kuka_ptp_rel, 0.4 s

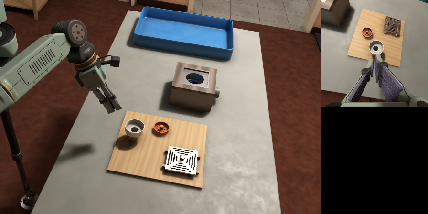R joints 79 102 -58 147 -85 87 58, 575 -4 132, 49 0 -87, 22 -97 13, 4. Torso joints 576. Base. Camera 770 -752 834, -6 74 -67, 98 17 10

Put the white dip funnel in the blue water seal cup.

PTP_REL {A1 -3.51, A2 1.14, A3 -3.80, A4 -5.86, A5 2.87, A6 1.15, A7 -2.75}
GRIP(6.9)
